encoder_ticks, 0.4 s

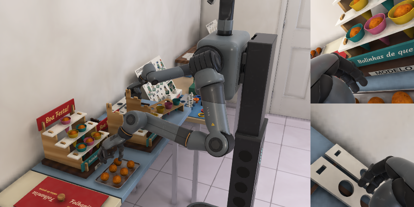R joints 28 45 -47 93 24 -55 50, 627 -206 70, -1 1 -100, 100 5 -1, 57, tips 16 10 124, 27 84 125, 6 84 125, -13 40 66. L joints -27 23 -4 125 -5 -67 45, 399 384 71, 0 0 -100, -85 -53 0, 46, tips 16 -15 124, 26 -78 125, 6 -78 124, -13 -40 67. Torso joints 741. Base. Camera -256 1287 837, 40 -81 -42, -90 -44 -1
2364,2556,1512,3109,2325,1420,2613,57,16,10,124,27,84,125,6,84,125,-13,40,66,1736,2307,2002,3469,1993,1287,2558,46,16,-15,124,26,-78,125,6,-78,124,-13,-40,67,741,0,0,2048

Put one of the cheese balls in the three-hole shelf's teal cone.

2419,2515,1491,2990,2343,1471,2588,58,17,10,124,27,83,125,6,83,125,-13,40,66,1737,2307,2002,3467,1993,1288,2558,46,16,-15,124,26,-78,125,6,-78,124,-13,-40,67,742,0,0,2048
